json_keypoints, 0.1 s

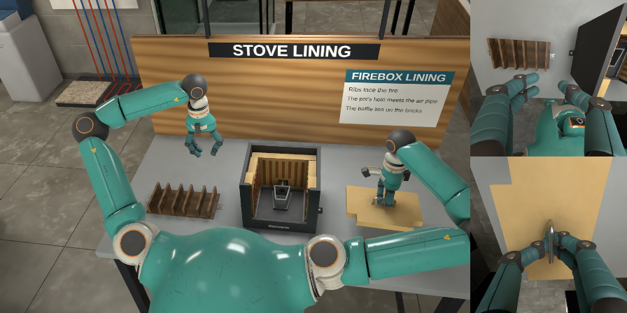R 374 -415 147, -1 0 -100, 100 0 -1, 0, tips 0 -1 142, 12 3 144, -12 2 145. L 420 137 271, 0 -1 -100, 0 -100 1, 29, tips 0 23 145, 12 -23 147, -12 -22 146. Base. Camera -442 -158 1038, 73 17 -66, 17 -98 -7
{"right": {"points": [374.9, -414.5, 266.8, 364.1, -414.8, 146.9, 384.1, -414.9, 146.7], "thumb": [0.0, -1.4, 142.2], "index": [11.5, 2.8, 144.1], "middle": [-11.5, 1.9, 144.8]}, "left": {"points": [419.4, 138.2, 391.1, 420.0, 112.8, 271.3, 419.8, 161.6, 270.9], "thumb": [0.0, 23.4, 145.4], "index": [11.5, -22.6, 146.5], "middle": [-11.5, -22.3, 146.4]}, "base": [0.0, 0.0, 0.000]}

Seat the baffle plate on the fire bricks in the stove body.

{"right": {"points": [384.8, -393.2, 315.8, 373.5, -393.5, 195.9, 394.0, -393.5, 195.7], "thumb": [0.0, 16.4, 130.3], "index": [11.5, -12.3, 135.6], "middle": [-11.5, -14.6, 135.2]}, "left": {"points": [419.2, 138.6, 390.8, 419.8, 113.0, 271.1, 419.7, 161.8, 270.6], "thumb": [0.0, 23.0, 145.0], "index": [11.5, -22.7, 146.5], "middle": [-11.5, -21.7, 146.2]}}
